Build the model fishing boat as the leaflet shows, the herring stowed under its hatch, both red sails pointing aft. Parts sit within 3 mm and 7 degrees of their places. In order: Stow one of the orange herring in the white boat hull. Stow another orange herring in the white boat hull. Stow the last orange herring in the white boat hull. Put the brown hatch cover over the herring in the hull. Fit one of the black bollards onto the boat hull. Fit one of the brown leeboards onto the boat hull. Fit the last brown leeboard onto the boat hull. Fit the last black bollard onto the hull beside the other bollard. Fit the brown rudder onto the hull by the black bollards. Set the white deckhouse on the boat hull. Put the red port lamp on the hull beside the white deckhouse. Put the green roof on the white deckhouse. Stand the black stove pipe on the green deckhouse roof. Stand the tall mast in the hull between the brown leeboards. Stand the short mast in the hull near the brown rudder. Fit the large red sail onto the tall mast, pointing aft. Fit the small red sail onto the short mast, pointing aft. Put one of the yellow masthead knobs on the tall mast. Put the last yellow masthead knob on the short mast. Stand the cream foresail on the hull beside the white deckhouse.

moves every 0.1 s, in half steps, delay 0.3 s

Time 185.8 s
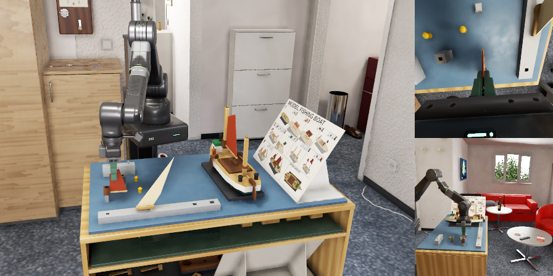C521 R423656555498600499525500403001e441542628

R604432507500540500500
R611432508500540500500
R612434509501540498500
R613438507499542497500
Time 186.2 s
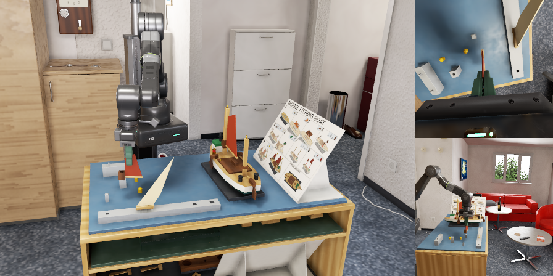C521 R440639556497600500504500400001e448535635

R614440505498544499500
R615442508500544500500
R617444509501544498500
R618446507499544497500
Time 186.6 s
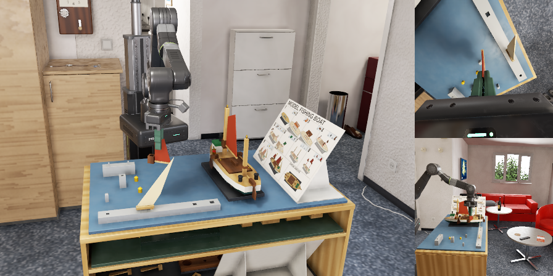C521 R465625557498600500472499404001e459531641

R616448506499544497500
R618450507499544497500
R618450507500544500500
R621454507500544500500
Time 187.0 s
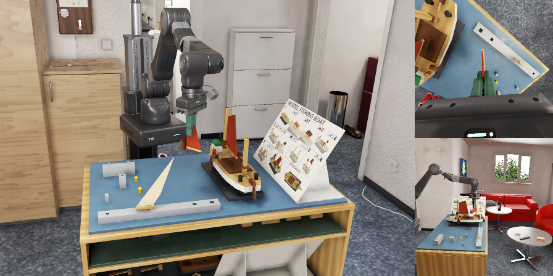C521 R492613558499600500441500419001e470531645

R619458506498544499500
R609466507499540497500
R593476507499536497500
R571494504498528499500
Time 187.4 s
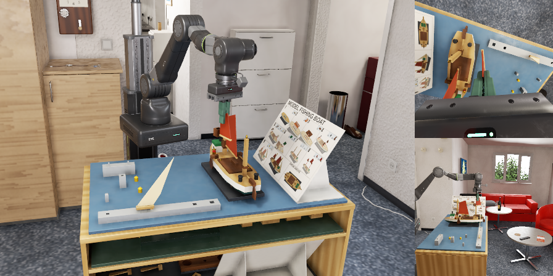C521 R515604559499600500420499440001e482537645

R551508504500520500500
R526518503501510498500
R506524501
R496514502
